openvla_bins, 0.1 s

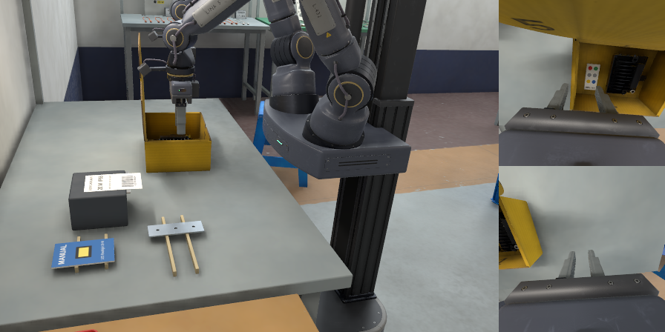R -220 -271 1497, -5 91 41, -20 -41 89, 24. L -176 -104 1178, -6 91 41, -21 -41 89, 52. Base. Camera 523, 6 -91 -41

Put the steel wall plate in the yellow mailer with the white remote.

128 128 128 128 128 128 56 130 136 112 128 126 127 128 128 128 128
